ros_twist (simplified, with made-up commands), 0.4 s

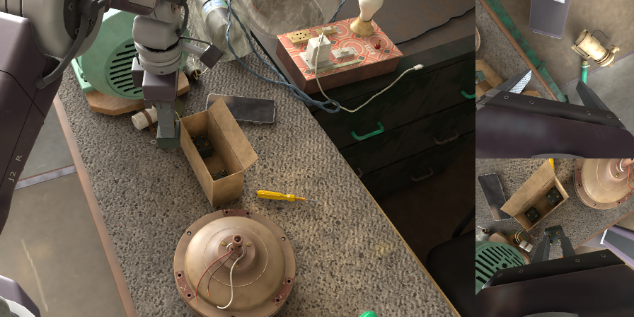R 527 -172 187, 0 -1 -100, -94 -34 0, 25. L 399 151 327, 0 0 -100, 0 100 0, 110. Camera 43 -435 829, 57 15 -81, 33 -94 5

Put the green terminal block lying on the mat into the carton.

right_twist: {linear: {x: 0.087, y: -0.104, z: -0.007}, angular: {x: -0.04, y: -0.01, z: 0.69}}
right_gripper: {position: 0.000}
left_twist: {linear: {x: 0.000, y: 0.000, z: 0.000}, angular: {x: 0.00, y: 0.00, z: 0.00}}
left_gripper: {position: 0.110}
